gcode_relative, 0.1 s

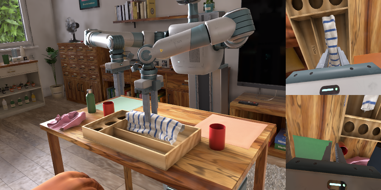R 548 -197 129, 1 0 -100, 100 0 1, 16. L 662 94 96, 0 0 -100, -100 0 0, 35. Base. Camera 1373 673 460, -73 -63 -28, -64 77 -6

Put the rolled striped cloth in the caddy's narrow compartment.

T2 G91 G1 X6.7 Y0.1 Z-2.8 A0.0 B0.0 C0.0 S33.3
